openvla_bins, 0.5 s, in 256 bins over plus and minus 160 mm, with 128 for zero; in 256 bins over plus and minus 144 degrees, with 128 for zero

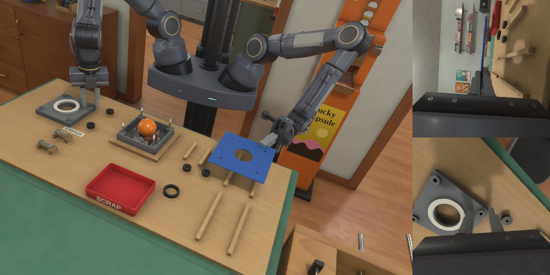R -388 -118 1041, -18 79 59, 90 -10 42, 29. L 171 23 934, -65 35 -67, -18 79 59, 3. Base. Camera 634, 18 -79 -59

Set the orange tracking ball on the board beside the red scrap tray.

134 117 118 128 128 128 79 128 128 128 128 128 128 0 128 128 128
